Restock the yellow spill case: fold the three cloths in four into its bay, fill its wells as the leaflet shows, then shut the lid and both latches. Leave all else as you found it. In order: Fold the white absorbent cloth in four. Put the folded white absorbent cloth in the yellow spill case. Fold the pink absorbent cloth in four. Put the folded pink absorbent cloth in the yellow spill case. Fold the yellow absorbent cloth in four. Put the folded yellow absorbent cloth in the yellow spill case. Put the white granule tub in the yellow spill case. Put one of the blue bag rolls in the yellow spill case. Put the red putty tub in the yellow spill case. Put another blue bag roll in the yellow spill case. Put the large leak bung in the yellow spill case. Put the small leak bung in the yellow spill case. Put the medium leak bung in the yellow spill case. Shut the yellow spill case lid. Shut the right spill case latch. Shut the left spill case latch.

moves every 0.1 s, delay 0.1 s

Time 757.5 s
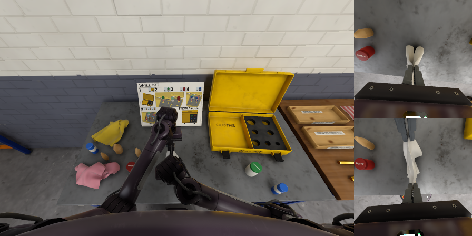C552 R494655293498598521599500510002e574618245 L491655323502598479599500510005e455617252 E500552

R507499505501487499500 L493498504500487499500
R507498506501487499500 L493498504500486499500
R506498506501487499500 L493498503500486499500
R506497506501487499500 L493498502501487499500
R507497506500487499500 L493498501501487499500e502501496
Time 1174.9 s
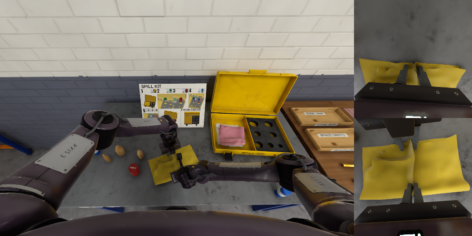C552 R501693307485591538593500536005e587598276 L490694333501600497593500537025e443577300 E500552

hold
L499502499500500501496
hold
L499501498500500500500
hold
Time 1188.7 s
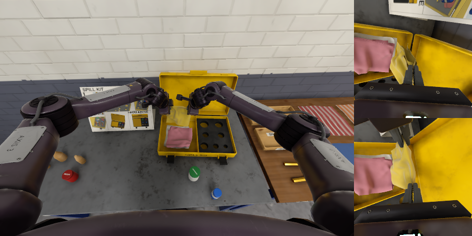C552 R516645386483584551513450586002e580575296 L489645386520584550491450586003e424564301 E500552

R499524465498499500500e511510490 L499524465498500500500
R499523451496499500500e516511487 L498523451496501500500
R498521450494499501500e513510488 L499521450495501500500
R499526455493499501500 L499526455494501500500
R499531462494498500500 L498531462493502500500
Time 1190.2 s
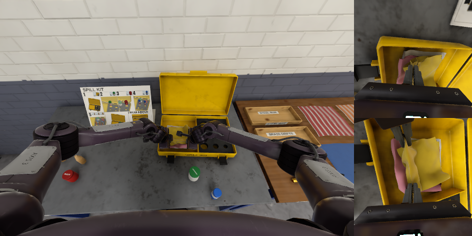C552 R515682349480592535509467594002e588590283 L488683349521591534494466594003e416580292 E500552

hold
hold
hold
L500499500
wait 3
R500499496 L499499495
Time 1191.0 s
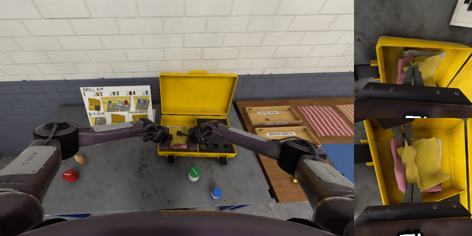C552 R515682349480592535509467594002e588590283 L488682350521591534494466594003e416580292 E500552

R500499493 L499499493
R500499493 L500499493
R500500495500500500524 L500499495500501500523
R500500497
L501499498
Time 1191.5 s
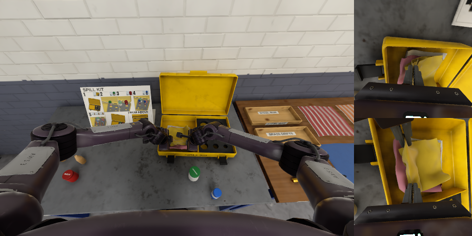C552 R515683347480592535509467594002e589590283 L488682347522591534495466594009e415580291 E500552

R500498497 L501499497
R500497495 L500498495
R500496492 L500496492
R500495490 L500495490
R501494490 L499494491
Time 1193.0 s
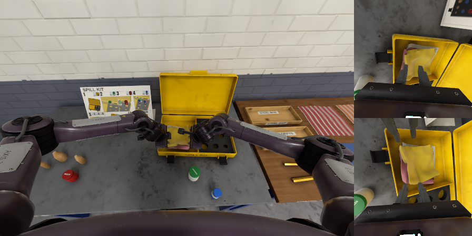C552 R518662340481592535509466594026e598583282 L486662341521592534495466594026e405571291 E500552

R510475492500500497503 L491475493500500503503
R512474491500500498500 L489474492500500502500
R513474489500500498504 L487474490500500502504
R514473489500500498500 L486473489500500503500
R514474489499500497500 L487475489
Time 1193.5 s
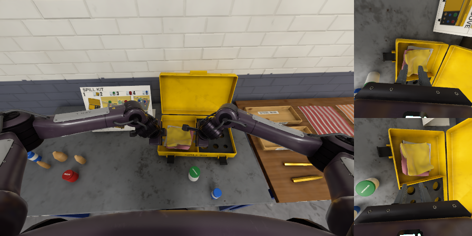C552 R525647335485592535508466594030e604577280 L479647337516593534497466594030e399564289 E500552

R509484493 L492484493
hold
R500500499500500500500
L500500500500500501500
hold
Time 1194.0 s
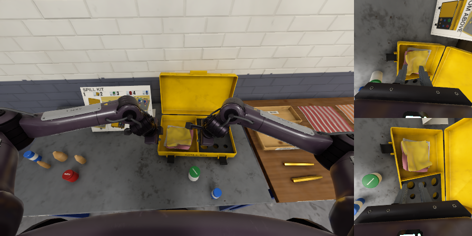C552 R527644334487593534507466594030e605575280 L477643335515593534497466594030e398562288 E500552

hold
hold
hold
R498493489497500499507e496493508 L487491491497500501505
R495486478494499497515e493483516 L475481483493500503510e486484493
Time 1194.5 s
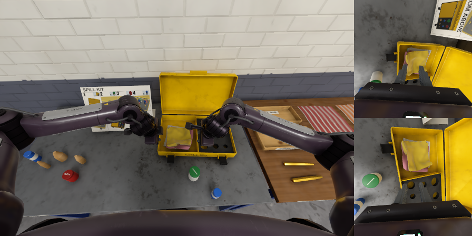C552 R527642332487594533507468594030e604574281 L475642334514594532498468595030e396561287 E500552

R493482474493499497500e491476519 L469477480492500503500
R493482473492500497523e490475519 L469477479493501503515
R494483473492500496500e490475518 L470477479492501504500e485478490
R494483474492499497519e488472517 L471478480492500504510e489471490
R495483475491499497500e488468516 L471478481492500504500e488470488
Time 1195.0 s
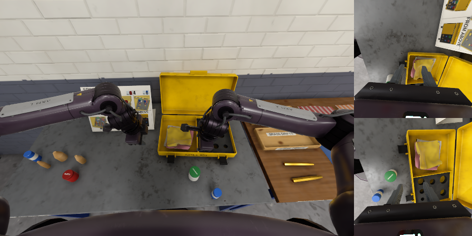C552 R524633318492598519504481598061e600560291 L459630324508598519500481598050e388549281 E500552

R496483474491499497508e487467514 L471477481492501504505e488472486
R496483474492500497500e487468512 L471477480492501504500e490474486
R495483474492500497507e487471510 L470477479492500504505e491474484
R495483474492499497500e486472508 L470477480492500503500e493475483
R496484475493499497500e487474506 L473479482493501503500e493481484
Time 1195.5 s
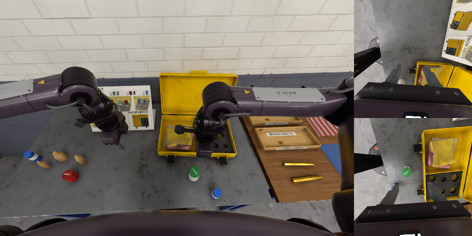C552 R521624305498600504502496600076e594543297 L442617313502600504502496600060e381535271 E500552

R498490485496500498500e491483504 L484486488495501502500e498489492
R500497494498500499500 L496495495498500501500
hold
hold
hold
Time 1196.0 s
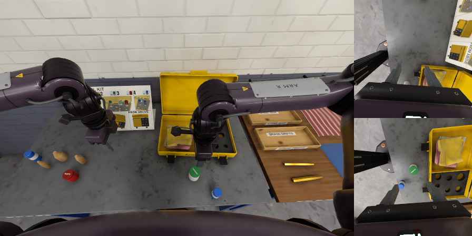C552 R520622301501600500502500600076e591539297 L438614311500600500502500600060e380532268 E500552

hold
R500499498
hold
hold
L502500499
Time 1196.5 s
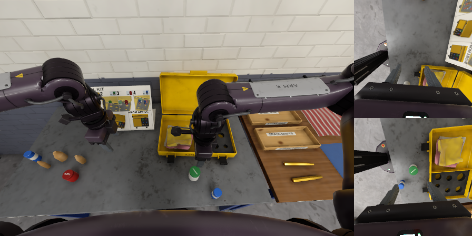C552 R520622301500600500502500600076e591539298 L438614311500600500502500600060e380532268 E500552

hold
hold
R501501498 L501500498
R501505498e501506500 L500505498e501505502
R501511499e501513500 L500511499e501512502
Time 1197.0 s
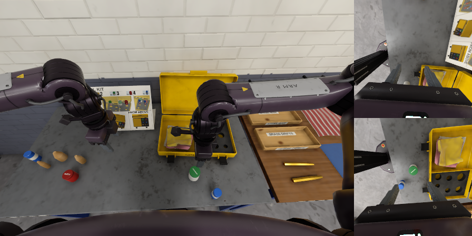C552 R520622301500600500502500600076e591539298 L438615310500600500502500600060e380532268 E500551

R501517500e500518500 L501517499e502517503
R500522499e500521500 L501522499e502520503
R500524499e500522500 L501524499e502521503
R501523499e500523500 L501522499e501522502
R501520499e501522500 L501519499e501522502
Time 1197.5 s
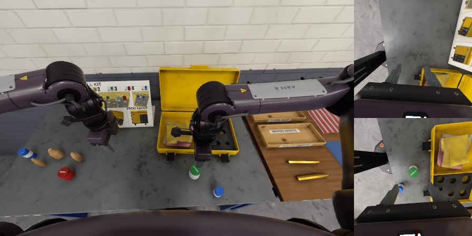C552 R520624301500600500502500600076e591540298 L438616310500600500502500600060e380532268 E500552

R501521498e501522500 L501520498e501521502
R501521498e501521500 L501521498e501521502
R501520499e501521500 L501520499e501521502
R501520499e501521500 L501519499e501521502
R501519499e501521500 L501519499e501520502
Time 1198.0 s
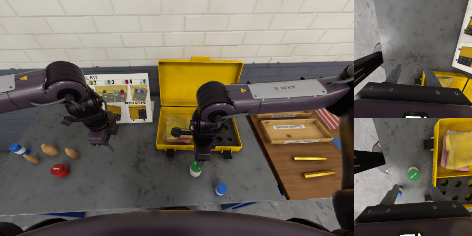C552 R520624301500600500502500600076e591540298 L438616311500600500502500600060e380533269 E500552

R501520499e500521500 L501520498e501520502
R501520499e500520500 L501519499e501520502
R501520498e500520500 L500519499e501520502
R501517498e500519500 L500517499e501518502
R501515499e500517500 L501516498e501516502
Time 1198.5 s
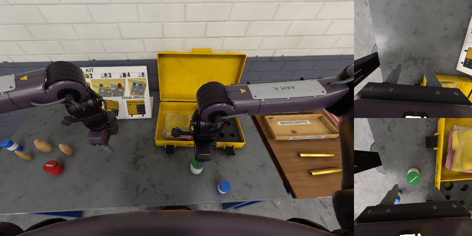C552 R520624301500600500502500600076e591540298 L438616311500600500502500600060e380533269 E500552

R500513499e500515500 L501513498e502515502
R500509499e501512499 L501508499e501514501
hold
hold
hold
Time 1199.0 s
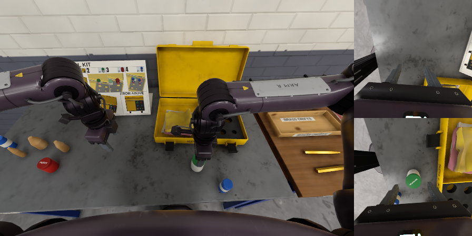C552 R520621301500600500502500600076e591538298 L438614311500600500502500600060e380532268 E500552

hold
hold
R504508499e503497499
R508515499e503496498
R508517499e504494498
R506518500500500501497e499494499
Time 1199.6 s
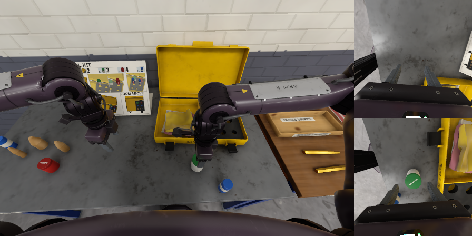C552 R522626301500600500502500600076e592537297 L438614311500600500502500600060e380532268 E500552

R503519500e497496501
R501519499e494498503
R501520499e493504504
R501520499e497509503
R502516499
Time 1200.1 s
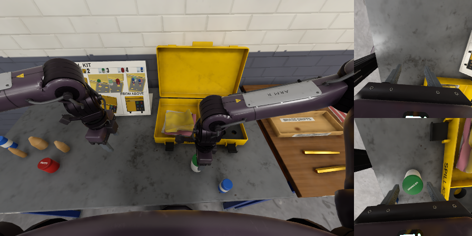C552 R523638302500600500502500600073e590538298 L438615311500600500502500600060e380533268 E500551

R501510499
R501505499
hold
hold
R500499499500500500495
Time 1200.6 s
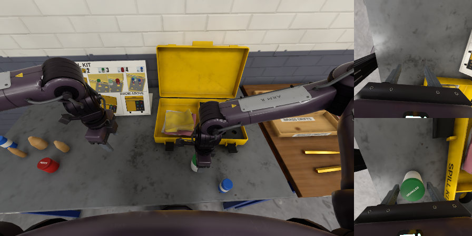C552 R523641302500600500502500600073e589539299 L438614311500600500502500600060e380532268 E500552

hold
R501499499
hold
R501500499501500500495
hold
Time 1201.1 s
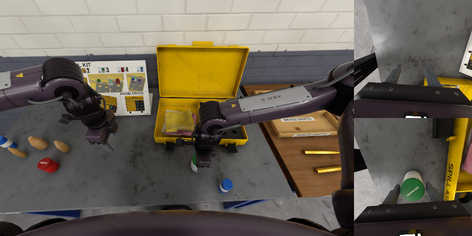C552 R523641302500600500502500600063e589539299 L438614311500600500502500600060e380532268 E500552

R501500498500500500495
hold
R501499499500500500495
hold
hold
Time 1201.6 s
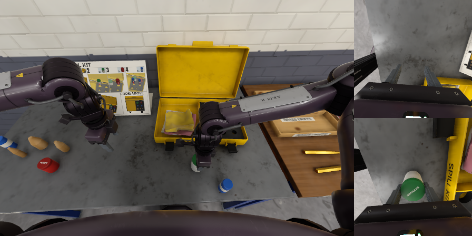C552 R523641301500600500502500600056e589539299 L438614311500600500502500600060e380532268 E500552

R500499499
R500499499500500500495
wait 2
R501483500
R501467501
R501463503e504474494
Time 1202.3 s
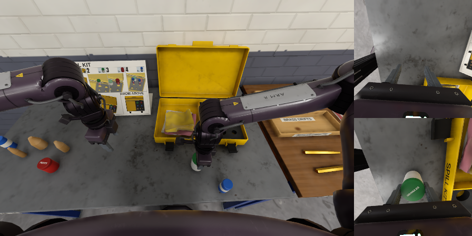C552 R523634302500600500502500600056e591535297 L438614310500600500502500600060e380532268 E500552

R502466504e501469493
R502474506e502475493
R502483507 L500500499
R502491508
R502497510
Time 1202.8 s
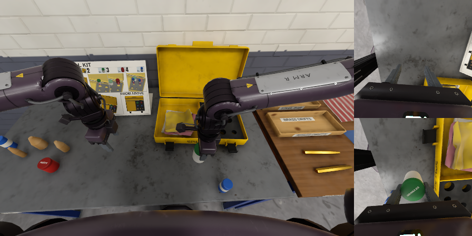C552 R524622306500600500502500600056e592525295 L438614311500600500502500600060e380532268 E500552

R503500513
R504500515
R504499518
R505499520
R505499523
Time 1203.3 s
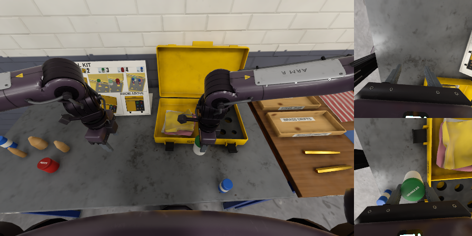C552 R526622316500600500502500600056e591526295 L438614310500600500502500600060e380532268 E500552

R505499525e496497502
R506499528
R506499531
R507499533
R507499536
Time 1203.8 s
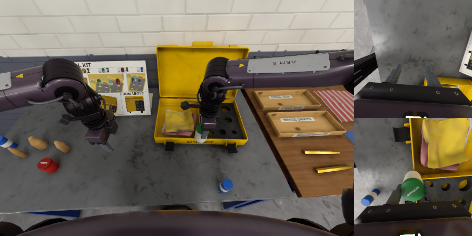C552 R529622332500600500502500600056e588526297 L438614310500600500502500600060e380532268 E500552

R507499538
R508499540e481501508
R508499542e477501509
R508498544
R509498547
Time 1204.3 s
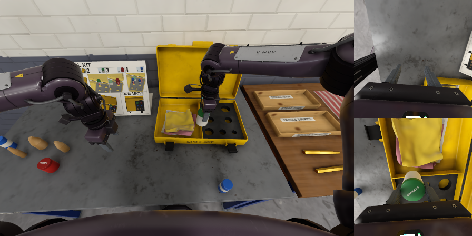C552 R532622356500600499502501600056e577527301 L438614310500600500502500600060e380532268 E500552

R509499547
R508500541
R508500534e456517508
R508499531e452522505
R504497521e461520502
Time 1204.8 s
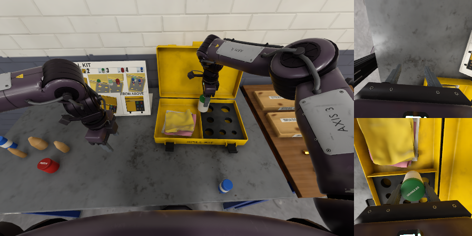C552 R537623378500600499502501600056e555536305 L438615310500600500502500600060e380532268 E500551

R500497507
hold
R503499497
hold
hold
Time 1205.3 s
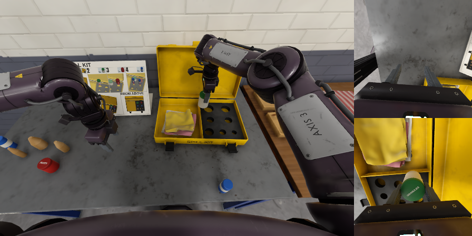C552 R537622381500600500502500600056e551537306 L438614310500600500502500600060e380532268 E500552

hold
Re499495499
Re502490499
Re501492499
R506502498
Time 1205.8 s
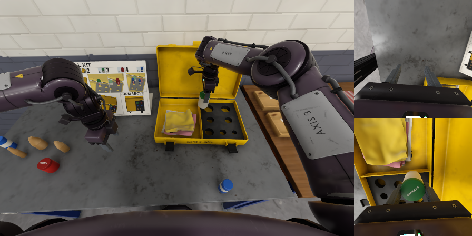C552 R537622381500600500502500600056e553533305 L438614310500600500502500600060e380532268 E500552

R511507500
R513510502
R514511503
R513510502e493525502
R513510501e488532501
